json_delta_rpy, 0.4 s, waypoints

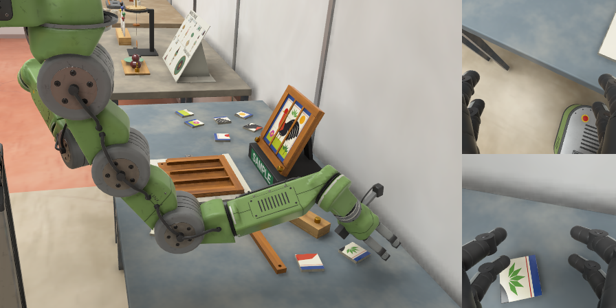R 714 -292 855, 70 7 -71, 11 -99 1, 69, tips 18 -43 146, 18 43 145, -18 43 146, -18 -43 146. L 164 419 883, 52 21 -83, 31 -95 -5, 126, tips 18 74 147, 18 -74 147, -18 -74 147, -18 74 147. Base. Camera -6 -993 1510, 38 81 -44, 92 -40 7

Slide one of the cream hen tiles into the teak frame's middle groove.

{"right": {"position": {"x": -21.5, "y": 28.1, "z": -26.3}, "rotation": {"roll": 0.6, "pitch": 0.1, "yaw": 9.5}, "thumb": {"thumb_x": 0.0, "thumb_y": -0.1, "thumb_z": 0.0}, "index": {"index_x": 0.0, "index_y": 0.3, "index_z": 0.0}, "middle": {"middle_x": 0.0, "middle_y": 0.3, "middle_z": 0.0}, "ring": {"ring_x": 0.0, "ring_y": 0.8, "ring_z": 0.0}}, "left": {"position": {"x": 0.2, "y": -0.1, "z": -0.1}, "rotation": {"roll": 0.0, "pitch": -0.1, "yaw": 0.0}}}
